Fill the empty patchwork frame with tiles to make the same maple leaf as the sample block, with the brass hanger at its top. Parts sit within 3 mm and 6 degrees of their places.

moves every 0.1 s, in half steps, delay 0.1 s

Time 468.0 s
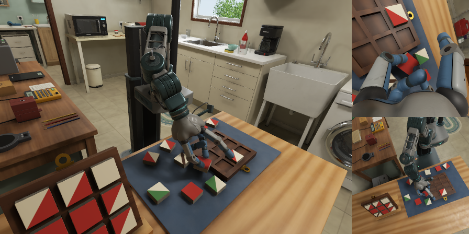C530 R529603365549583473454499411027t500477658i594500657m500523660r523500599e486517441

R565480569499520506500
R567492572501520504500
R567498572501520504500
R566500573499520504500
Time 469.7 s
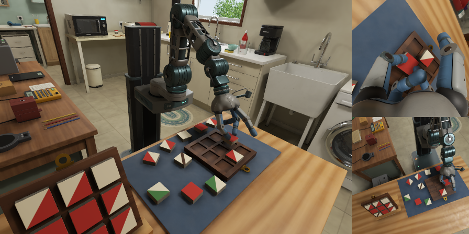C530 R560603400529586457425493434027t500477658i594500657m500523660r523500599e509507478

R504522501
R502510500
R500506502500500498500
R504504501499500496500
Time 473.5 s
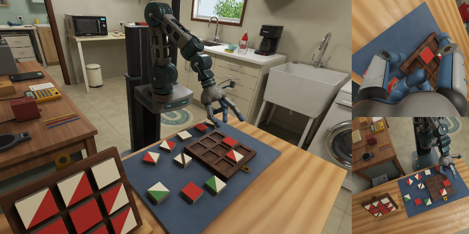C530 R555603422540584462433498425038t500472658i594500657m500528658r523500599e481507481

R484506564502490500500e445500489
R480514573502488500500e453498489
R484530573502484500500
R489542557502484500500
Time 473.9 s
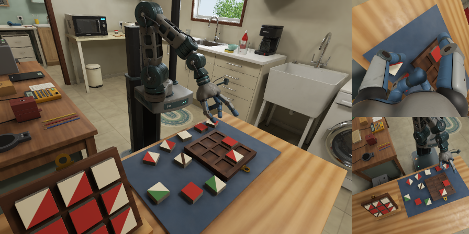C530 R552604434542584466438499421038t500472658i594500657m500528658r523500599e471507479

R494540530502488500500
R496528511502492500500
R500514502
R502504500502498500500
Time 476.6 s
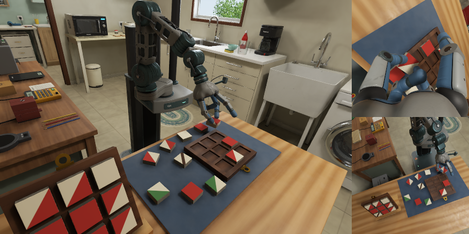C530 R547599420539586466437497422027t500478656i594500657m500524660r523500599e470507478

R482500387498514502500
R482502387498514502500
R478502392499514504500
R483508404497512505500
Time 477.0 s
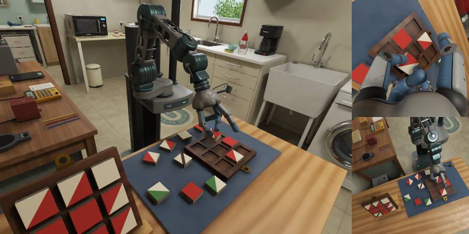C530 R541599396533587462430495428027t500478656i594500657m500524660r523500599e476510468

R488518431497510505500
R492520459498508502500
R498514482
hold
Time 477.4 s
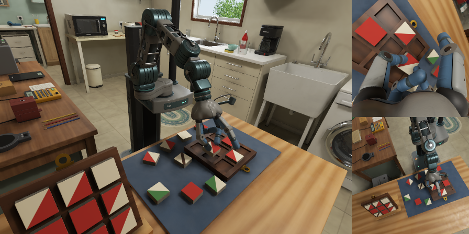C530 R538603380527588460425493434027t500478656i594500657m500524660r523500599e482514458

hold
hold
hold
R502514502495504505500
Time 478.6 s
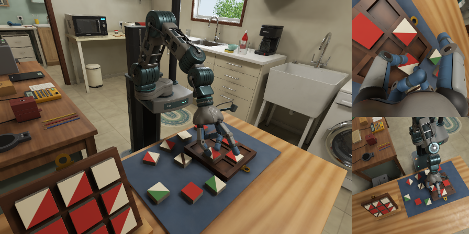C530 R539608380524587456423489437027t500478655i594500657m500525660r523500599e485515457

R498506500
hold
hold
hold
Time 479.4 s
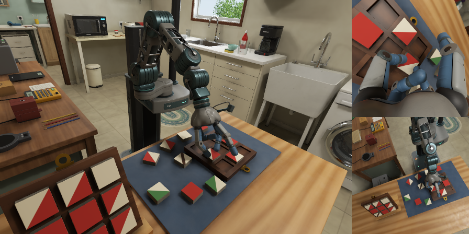C530 R539609380528585456423492437033t500474655i594500657m500526660r523500599e484515457

Rt500502502m500500499
Rm500498498
hold
hold
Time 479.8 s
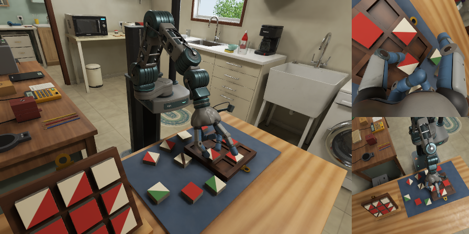C530 R539609380528585455423492437040t500470657i594500657m500529659r523500599e484515457

hold
R489482498500496498500
R475466495502494498500
R447468492501490496500
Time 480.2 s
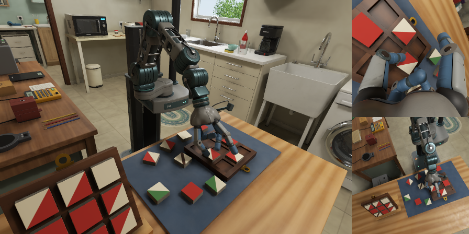C530 R537607380529585456424492436038t500471657i594500657m500528658r523500599e483514458

R426482488503488495500
R414494487503488495500
R413506485503486493500
R426526488503486493500
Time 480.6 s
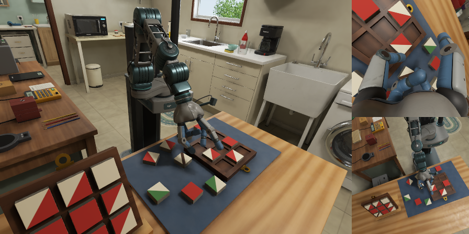C530 R522603377535585460429496429038t500471657i594500657m500528658r523500599e472513460

R441540489503488495500
R466542495504490497500
R487534496502492498500
R500520500
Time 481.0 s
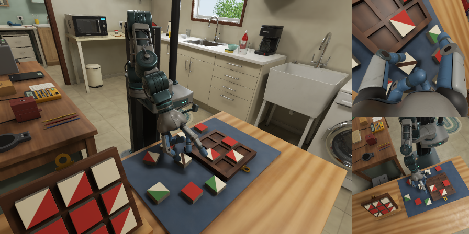C530 R512611376541584465436500423038t500471657i594500657m500528658r523500599e465516455

R500508500500498500500
hold
hold
hold
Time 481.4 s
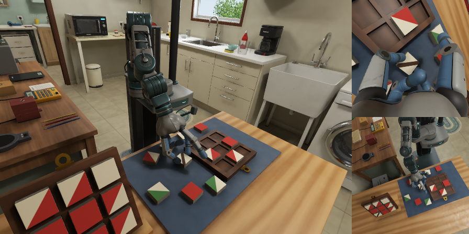C530 R512613376542584466437500422038t500471657i594500657m500528658r523500599e465517453

Rt500507500m500492499
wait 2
Rt500505500m500493500
Rt500506500m500493500
Rt500507499m500493500
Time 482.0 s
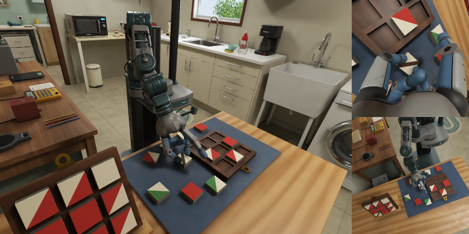C530 R512612376542584466437500422028t500476658i594500657m500523658r523500599e465517453

Rt500508498m500491498
Rt500509496m500488496
Rt500510494m500488494
hold
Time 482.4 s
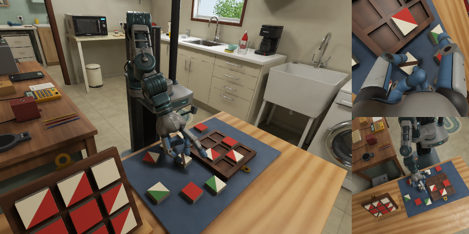C530 R512612376542584465437500422027t500477659i594500657m500523660r523500599e465517454

hold
hold
R502478502500502500500e495498513
R509454506
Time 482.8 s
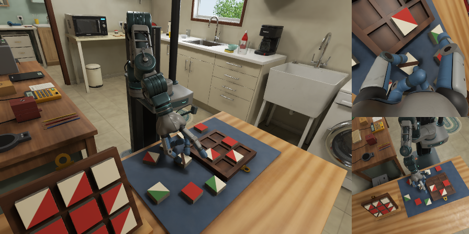C530 R512612376542584466437500423027t500477657i594500657m500524659r523500599e465517454

R527440525498504502500
R549446543499506504500
R564464556501508506500
R569480562501508504500
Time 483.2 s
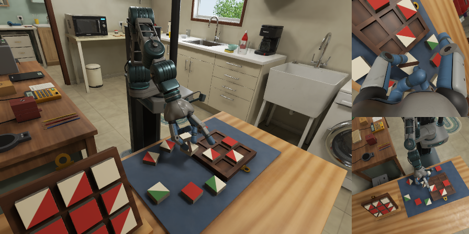C530 R519601382539585463434498425027t500478657i594500657m500524660r523500599e466513462

R572494565499508504500
R573498567499508504500
R573500567499508506500
R572502565499508506500
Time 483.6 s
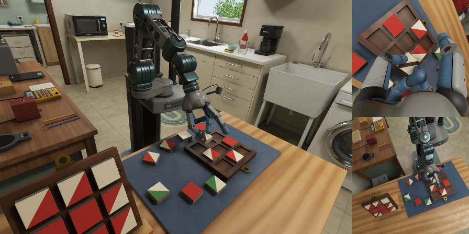C530 R534599396534586461429496429027t500478657i594500657m500524660r523500599e471509470

R570504564501508504500
R562508557501508504500
R547516542499506504500
R532522528
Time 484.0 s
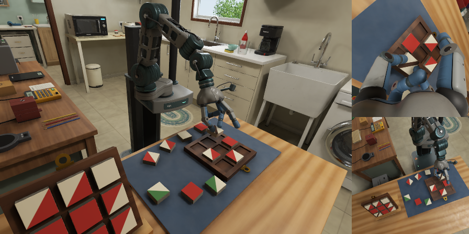C530 R548601409529587459426493434027t500478657i594500657m500524660r523500599e478508472

R515516513500502502500
hold
hold
hold
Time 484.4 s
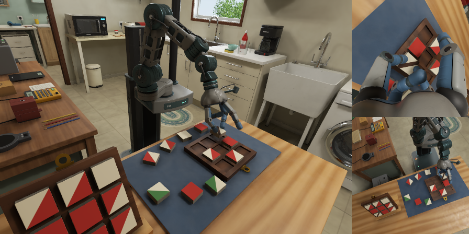C530 R551603411527587458425492435027t500478657i594500657m500524660r523500599e482509472

hold
R502512500500500502500
R502524502498500502500
R502522502498500502500
R502512502
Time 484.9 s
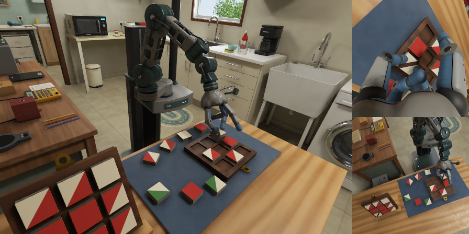C530 R551606411526587458425491435027t500478657i594500657m500524660r523500599e484509471

hold
R502504500499500496500
R500504500500500490500
R496506499500500488500
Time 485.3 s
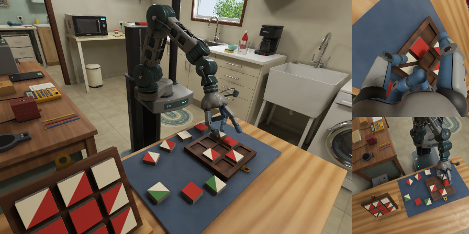C530 R551608411526587458425491435027t500478657i594500657m500524660r523500599e485509471

R496506499500500490500
R498506500
hold
hold
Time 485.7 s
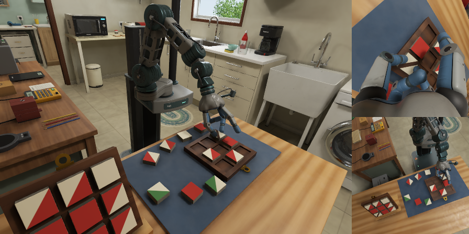C530 R551609411532585458424496435027t500478657i594500657m500524660r523500599e483509471

Rt500494500m500503500
Rt500491500m500505500
Rt500487500m500507500
Rt500495500m500508501
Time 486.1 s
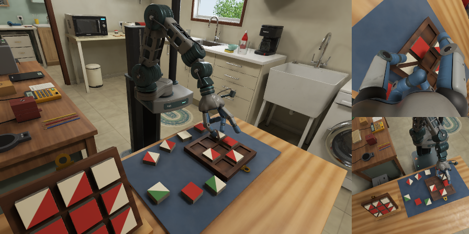C530 R551609411532585458424496435035t500472657i594500657m500526659r523500599e483509471

Rt500502500m500504501
Rm500499499
hold
Rm500497498
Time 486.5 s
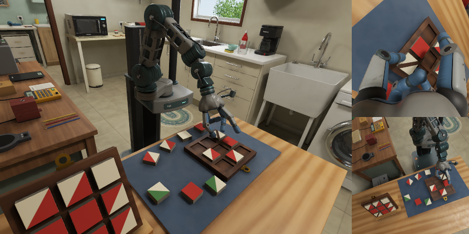C530 R551609411532585458424496435039t500472657i594500657m500530659r523500599e483509471

hold
Rt500500501m500499499
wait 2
R490480512
R477462527
R454466554502498498500
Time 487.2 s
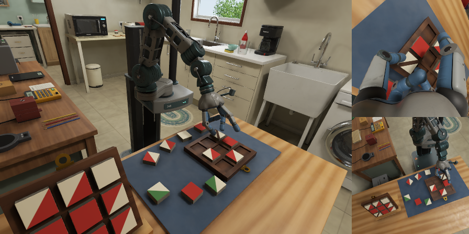C530 R550606413532585458424496435037t500472658i594500657m500528658r523500599e481509472

R439488573
R439520571502498498500
R451542559502498498500e465502529
R472546534504498497500e493506518
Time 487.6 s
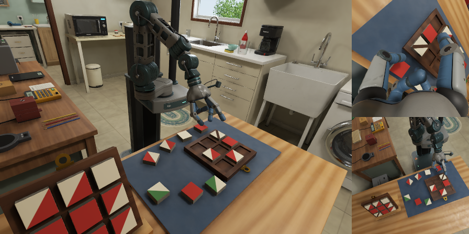C530 R538606427535584459425498434037t500472658i594500657m500528658r523500599e467507480

R487536517e509508506
R500522502
hold
hold
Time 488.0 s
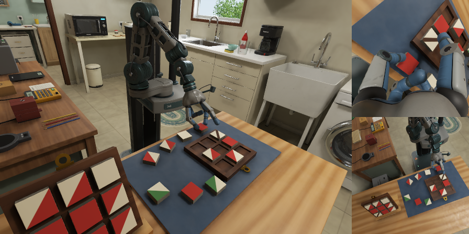C530 R536613430536584460426500433037t500472658i594500657m500528658r523500599e467508482

hold
hold
Rt500506500m500492500
hold
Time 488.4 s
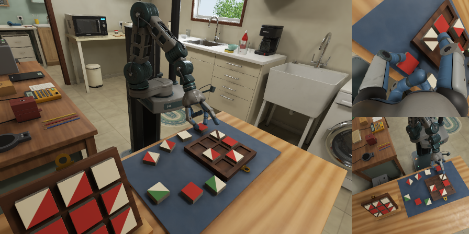C530 R535612430536584460426500433037t500472658i594500657m500528658r523500599e467508482

hold
Rt500505499m500494499
Rt500506498m500492498
Rt500507497m500490497
Rt500508496m500487495
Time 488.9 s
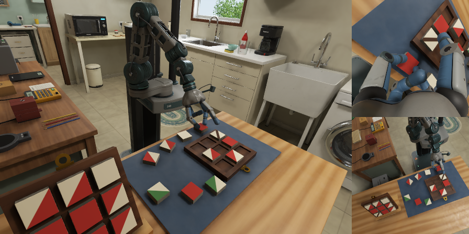C530 R535612430536584460426500433027t500477658i594500657m500523659r523500599e467508482

Rt500509495m500485493
Rt500510494
hold
hold
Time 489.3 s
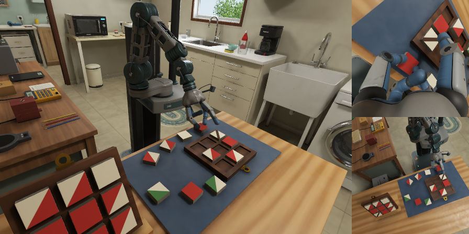C530 R535612430536584460426500433027t500476657i594500657m500523659r523500599e467508482

hold
R502478498
R502454491500500502500
R506440470499500504500
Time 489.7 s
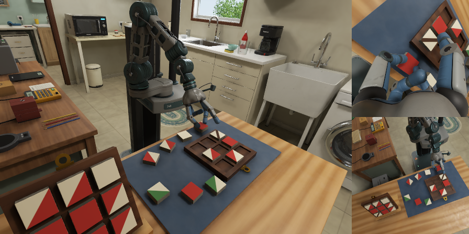C530 R536609429536585460426500433027t500477657i594500657m500523659r523500599e466508483

R509444445499500506500
R514464426499502506500
R514484416499502506500
R513498414499502506500
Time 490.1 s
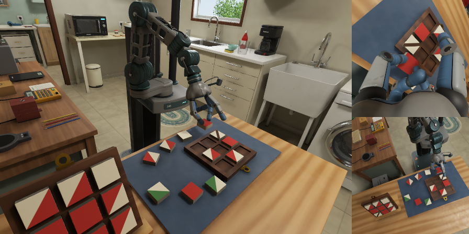C530 R537600417532586460425496434027t500477657i594500657m500523659r523500599e465508481

R511506420499502506500
R509516441499502506500
R507522462
R503516483498500502500
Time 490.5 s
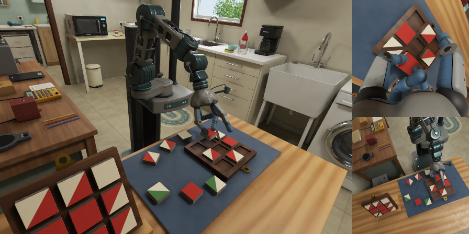C530 R540602403527588460425493434027t500477657i594500657m500523659r523500599e475510472

hold
R500500500
R500500500
hold
hold
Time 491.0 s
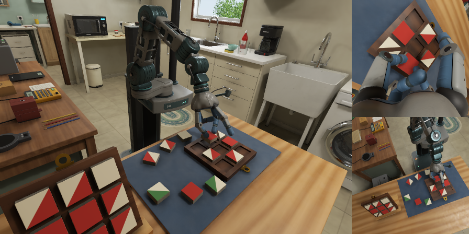C530 R540603401526587459425492434027t500477657i594500657m500523659r523500599e477511470

R502512500498502502500
R504522499497502505500
R504522499
R502512500498500500500
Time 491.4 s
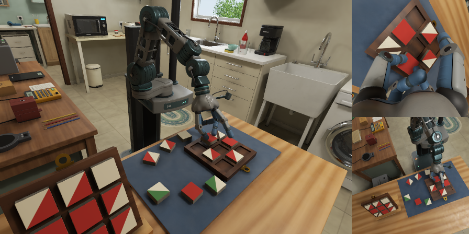C530 R540606401524587458425490435027t500477657i594500657m500523659r523500599e478511469

hold
R504504499499500496500
R502506498500500490500
R496508499500500488500
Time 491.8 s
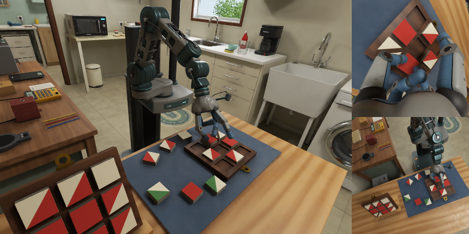C530 R541607401526587457424491435027t500478656i594500657m500524659r523500599e479511469

R494506501500500490500
R498506500499500496500
hold
R500502500
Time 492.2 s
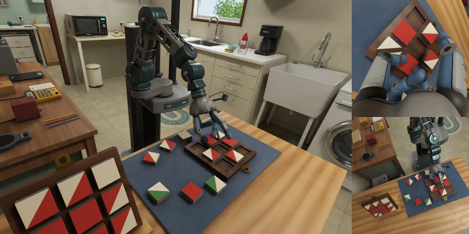C530 R540609401531585457424495435027t500477656i594500657m500524659r523500599e477511469

hold
hold
Rt500492500m500504500
Rt500489500m500506500
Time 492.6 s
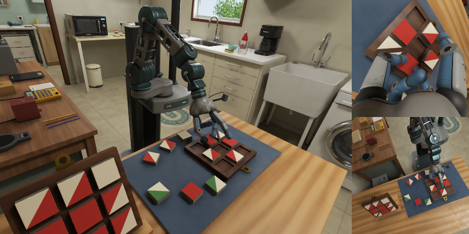C530 R540609401531585457424495435027t500477656i594500657m500524659r523500599e477511469

Rt500487499m500508500
Rt500495501m500505500
Rt500502501m500500499
Rt500508503
